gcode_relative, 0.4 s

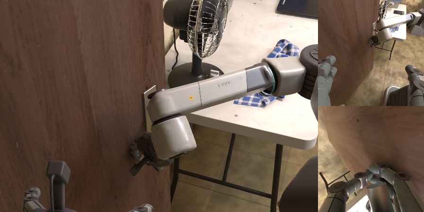R 571 -376 908, 50 -36 -78, 80 -15 58, 0, tips 0 -5 144, 12 4 145, -12 4 145. L 453 15 1253, 24 -76 -61, -96 -28 -3, 126, tips 0 75 145, 12 -74 147, -12 -74 147. Camera 218 295 1722, 31 -69 -65, -92 -38 -4

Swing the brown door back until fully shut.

T1 G91 G1 X84.3 Y-25.7 Z0.2 A0.0 B0.0 C7.5 S0.0
T2 G91 G1 X0.6 Y-0.4 Z-0.2
